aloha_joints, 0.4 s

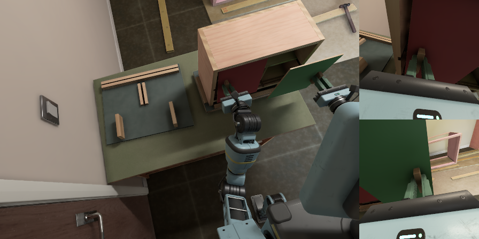R joints 45 57 -40 130 -10 -58 71, 549 -283 218, 98 1 -20, 1 -100 -1, 13. L joints 45 -9 -23 108 -24 -69 20, 621 83 222, 93 1 -36, 1 -100 0, 13. Torso joints 454. Base. Camera 253 311 1024, 34 0 -94, -26 -96 -9
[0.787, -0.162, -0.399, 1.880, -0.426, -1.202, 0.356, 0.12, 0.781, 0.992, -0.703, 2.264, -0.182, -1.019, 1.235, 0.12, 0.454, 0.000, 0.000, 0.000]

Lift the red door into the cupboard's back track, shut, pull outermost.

[0.783, -0.155, -0.396, 1.891, -0.414, -1.194, 0.352, 0.00, 0.779, 0.992, -0.702, 2.264, -0.185, -1.017, 1.239, 0.00, 0.455, 0.000, 0.000, 0.000]
